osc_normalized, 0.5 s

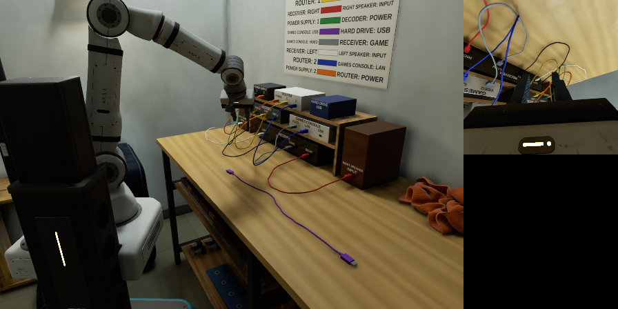R 369 -387 201, 57 -9 -82, 15 99 -1, 38. Base. Camera -763 -423 491, 93 6 -36, 5 -100 -3

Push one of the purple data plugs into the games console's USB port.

[-0.243, 0.345, -0.437, 0.002, 0.004, 0.587, 0.31, 0.000, 0.000, 0.000]
